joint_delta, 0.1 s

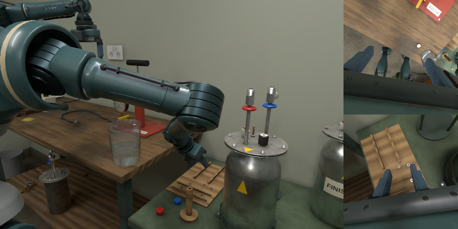R joints 38 74 -74 104 19 -52 -90, 460 -463 803, 56 -33 -76, -48 -88 2, 40. L joints 118 12 -97 72 -63 98 -120, 484 27 1175, 0 0 -100, 0 -100 0, 110. Torso joints 414. Base. Camera -317 -609 1231, 91 31 -29, 32 -95 0

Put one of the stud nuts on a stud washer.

R462456480465410572504500
